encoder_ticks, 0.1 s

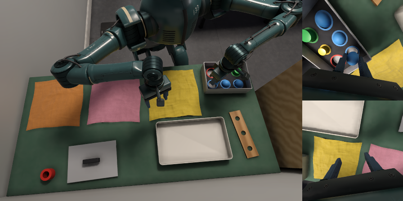R joints 116 65 -93 127 -78 95 -117, 368 -244 146, 18 0 -98, 0 -100 0, 70. L joints 102 31 -94 114 100 -87 95, 377 77 70, 0 0 -100, 21 -98 0, 34. Torso joints 255. Base. Camera 575 -362 798, -31 14 -94, 44 90 -1
3367,2784,988,3497,1160,3127,714,70,3212,2402,974,3350,3190,1054,3127,34,255,0,0,2048

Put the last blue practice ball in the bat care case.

3367,2784,988,3497,1160,3127,714,70,3205,2402,969,3353,3180,1060,3129,32,255,0,0,2048
